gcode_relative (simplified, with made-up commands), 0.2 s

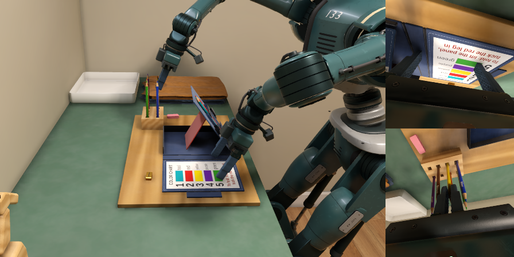R 568 -162 155, 38 0 -93, 0 100 0, 7. L 403 136 31, 48 0 -88, 0 100 0, 109. Base. Camera 546 1025 545, -7 -91 -42, -100 6 3

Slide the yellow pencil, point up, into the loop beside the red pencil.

T1 G91 G1 X0.1 Y0.0 Z8.8 A0.0 B0.0 C0.0 S0.0
T2 G91 G1 X0.0 Y0.0 Z0.0 A0.0 B0.0 C0.0 S110.0
